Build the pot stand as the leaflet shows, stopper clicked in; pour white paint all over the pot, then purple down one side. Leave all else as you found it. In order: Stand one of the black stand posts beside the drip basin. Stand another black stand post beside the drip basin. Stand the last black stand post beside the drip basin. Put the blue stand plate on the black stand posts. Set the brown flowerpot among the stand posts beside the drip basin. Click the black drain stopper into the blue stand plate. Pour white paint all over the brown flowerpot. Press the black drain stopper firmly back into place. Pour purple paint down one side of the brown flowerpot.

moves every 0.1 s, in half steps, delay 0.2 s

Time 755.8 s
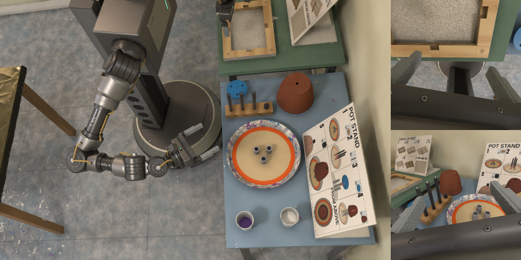C564 R460827396586507551551483416110e339828381 L481839528500600500479500402110e507753581

hold
R500496500 L500496500
R500488500e500490500 L500490500e500490500
R500478500e500478500 L500478500e500478500
R500468500e500464500 L500466500e502466499
R498458501e500456500 L500456500e500456500
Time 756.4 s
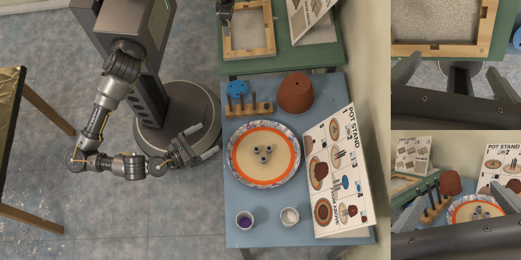C564 R460825396586507551551483416110e339826381 L481837528500600500479500402110e507751581

R499446503e499452498 L500448500e499450503
R501444502e501454497 L498446501e497450503
R500450500e502456499 L500450500e499452503
R500456500e500456500 L500456500e500454500
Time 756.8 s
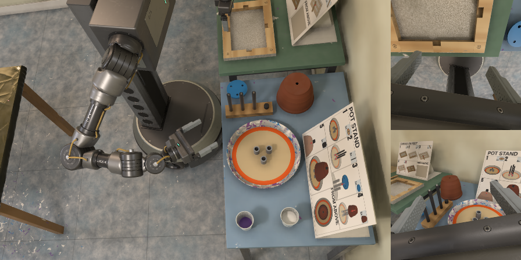C564 R460815396586507551551483416110e339817380 L481827528500600500479500402110e507742581

R500456500e500456500 L500458500e500456500
R500458500e500458500 L500458500e500458500
R500460500e501460502 L501458502e500460500
R500458500e501458502 L501458502e500458500
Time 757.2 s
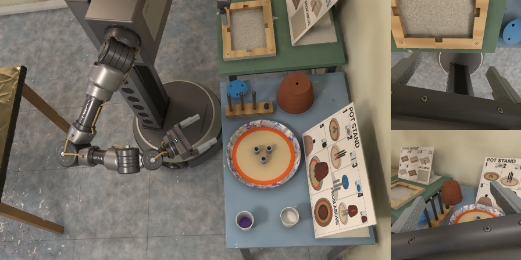C564 R460806396586507551551483416110e339808380 L481818528500600500479500402110e507733581

R500454500e500454500 L500454500e500454500
R500454500e500454500 L500454500e500454500
R500454500e500454500 L500454500e500454500
R500454500e500454500 L500454500e500454500
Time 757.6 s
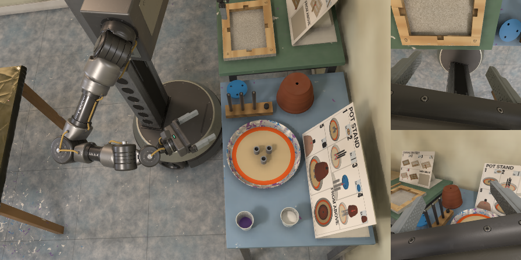C564 R460797396586507551551483416110e339799380 L481809528500600500479500402110e507724581

R500454500e500454500 L500456500e500456500
R500456500e500456500 L500458500e500458500
R500456500e500456500 L498456501e500456500
R500458500e500456500 L498456501e500458500
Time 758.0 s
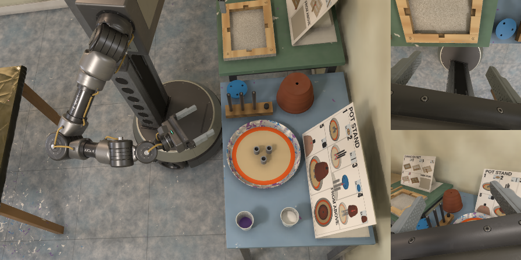C564 R460788396586507551551483416110e339790380 L481800528500600500479500402110e507715581

R498458501e500456500 L500456500e500458500
R498458501e500458500 L500458500e500458500
R501460502e501460502 L500462500e500460500
R501468502e501462504 L501470502e503466497
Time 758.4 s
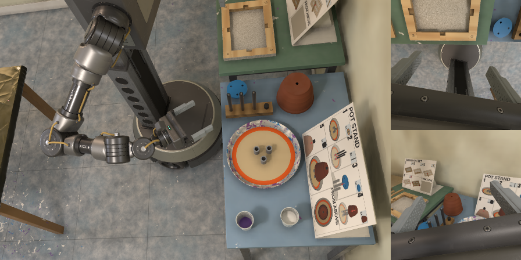C564 R460779396586507551551483416110e339781380 L481791528500600500479500402110e507706581

R500480500e500472504 L501480502e503478497
hold
R500498500
hold
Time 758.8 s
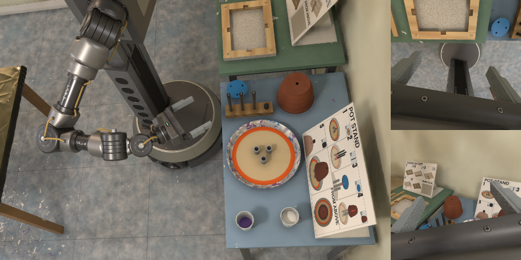C564 R460775396586507550551483416110e339776381 L481787529500600500479500402110e507701581

hold
hold
R509510516503500507500
R518524534508502514496
R529542555513504523500
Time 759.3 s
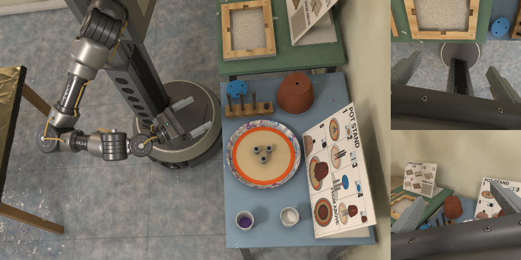C564 R460775396586507550551484416110e339776381 L481787529500600500479500402110e507701581

R534552568516504530493
R537554580516504535500 L500500500
R534554585512504536496
R530552589510502537500
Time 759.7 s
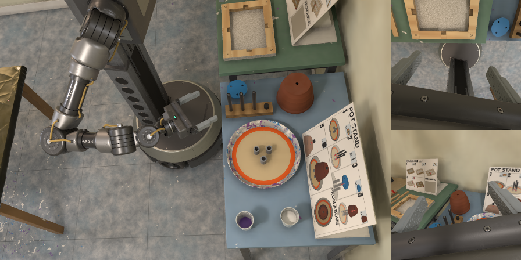C564 R466784407585517550551501414103e346779379 L481787529500600500479500402110e507701581

R528550590508502540497
R523548590505502539500
R519550589501502540497
R511550586497504540500
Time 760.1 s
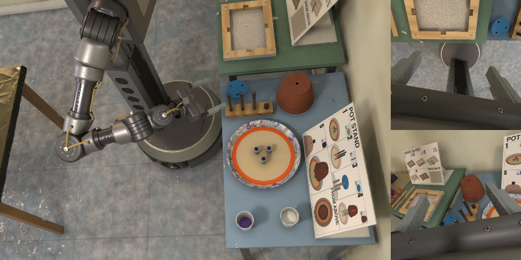C564 R472794425579535550546519413096e361782373 L481787528500600500479500402110e507701581

R508548579492504538496
R504538559490504530500e621486475
R504528542491502521500e605450460
R500526526492504518500e592426454
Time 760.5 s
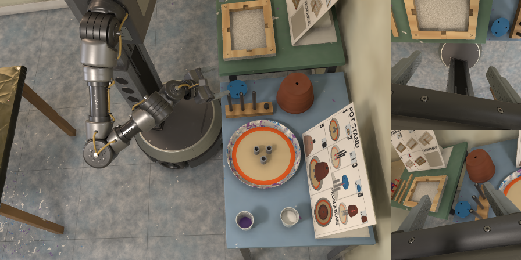C564 R475804442569555547538528412089e385784370 L481787528500600500479500402110e507701581

R498526522494504517497e592432465
R500534526491506521500e614452489
R501546534484508526500e650478524
R506546532482510525500e661488545
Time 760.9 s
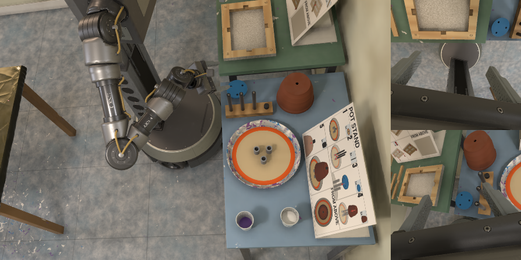C564 R475809448563566541531528409086e405772363 L481787528500600500479500402110e507701581

R509540522482510520495e643482550
R508538510483510516500e625468547
R510534503482510514496e620456551
R515538494480514515500e623448565
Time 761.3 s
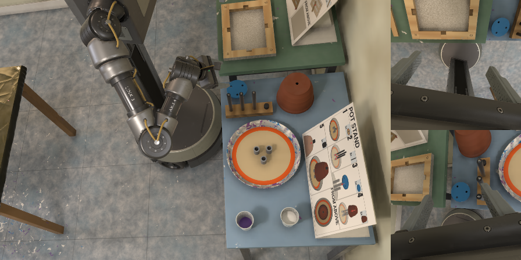C564 R477818453555579529521521405081e433769372 L482787529500600500479500402110e507701581

R527540487476518514500e628438578
R532536483475518512500e613434577
R530526484478516509500e588442568
R519516488485510506500e553462546
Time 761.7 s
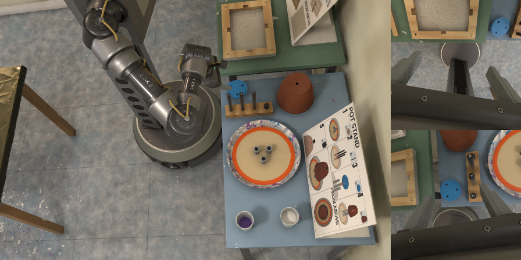C564 R480825452550586512510508401077e456758385 L481787528500600500479500402110e507701581

R506506493494504502497e522480523
R499502496498502501497e509496505
Re503502503
hold
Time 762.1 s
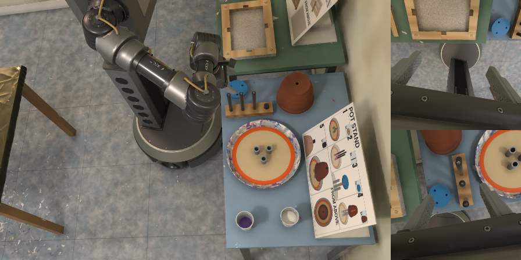C564 R484828450548588502504500400074e462753391 L481787529500600500479500402110e507701581

hold
hold
hold
hold
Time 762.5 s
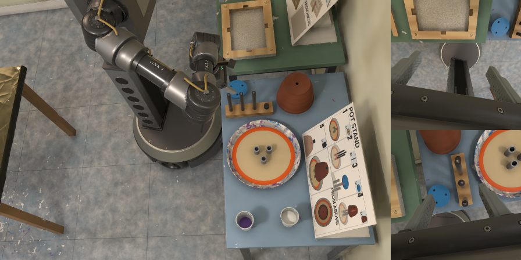C564 R484828450547588501503500400074e463753391 L481787529500600500479500402110e507701581

hold
R497504499500500500490
R495522498e493508492
R491546495500502500474e486518486
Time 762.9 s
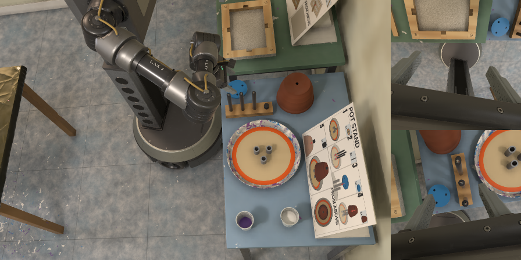C564 R484828450547588502504500400074e462753391 L481787528500600500479500402110e507701581

R488568492e470534480
R483578490501502502475e452554472
R485580489501502502500e439564466
R485576491502502499494e436560470
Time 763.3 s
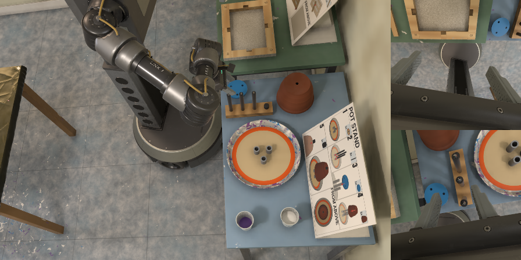C564 R482839449547588501503500400041e457760388 L481787529500600500479500402110e507701581

R491560495e445546477
R497544497
R500522500500500500500
hold
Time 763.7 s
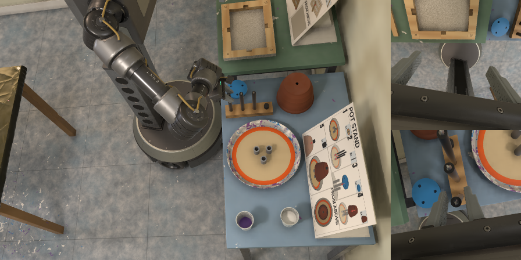C564 R480853447547588500501500400028e447770383 L481787528500600500479500402110e507701581

hold
R500498500502500499472
hold
R498500501
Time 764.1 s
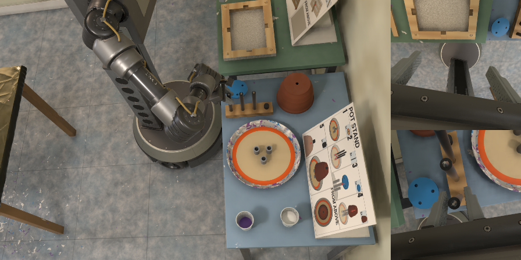C564 R480855447547588500501500400028e447770383 L481787529500600500479500402110e507701581

hold
hold
hold
R500500500
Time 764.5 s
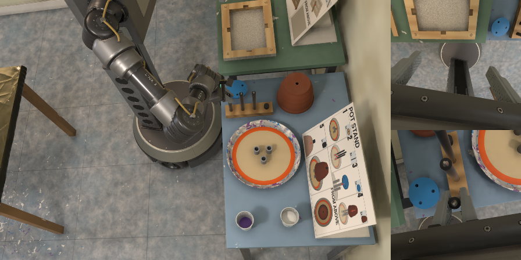C564 R480854447547588501501500400015e446770383 L481787528500600500479500402110e507701581

hold
hold
R500480500
R501460502
R501444502
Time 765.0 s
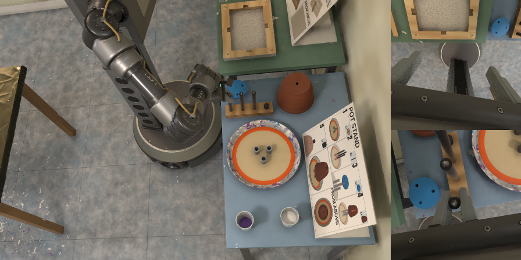C564 R480854447547588501501500400015e447770383 L481787528500600500479500402110e507701581

R502440499
R506446487498504501500
R513458473498506501500
R524478447498510501500
